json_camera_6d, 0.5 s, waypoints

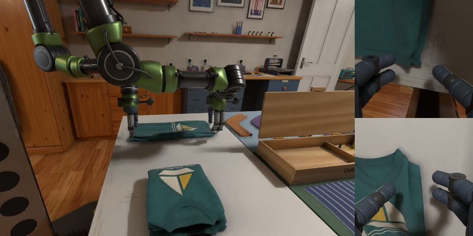R 152 27 744, -6 84 53, 17 54 -83, 45, tips 0 -31 146, 12 31 147, -12 30 147. L -175 41 686, -6 84 54, 17 54 -83, 45, tips 0 32 146, 12 -30 147, -12 -30 147. Base. Camera 362, 3 -93 -37
{"right": {"position": [0.152, 0.027, 0.744], "rotation": [0.984, -0.043, 0.171, 0.167, 0.536, -0.828], "gripper": 0.045, "thumb": [0.000, -0.031, 0.146], "index": [0.012, 0.031, 0.147], "middle": [-0.012, 0.030, 0.147]}, "left": {"position": [-0.175, 0.041, 0.686], "rotation": [0.984, -0.039, 0.173, 0.166, 0.539, -0.826], "gripper": 0.045, "thumb": [0.000, 0.032, 0.146], "index": [0.012, -0.030, 0.147], "middle": [-0.012, -0.030, 0.147]}, "base": [0.000, 0.000, 0.000]}

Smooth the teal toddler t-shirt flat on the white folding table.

{"right": {"position": [0.153, -0.009, 0.733], "rotation": [0.984, -0.038, 0.173, 0.172, 0.444, -0.879], "gripper": 0.045, "thumb": [0.000, -0.031, 0.146], "index": [0.012, 0.031, 0.147], "middle": [-0.012, 0.031, 0.147]}, "left": {"position": [-0.174, 0.004, 0.675], "rotation": [0.984, -0.036, 0.174, 0.171, 0.448, -0.877], "gripper": 0.045, "thumb": [0.000, 0.032, 0.146], "index": [0.012, -0.031, 0.147], "middle": [-0.012, -0.031, 0.147]}, "base": [0.000, 0.000, 0.000]}
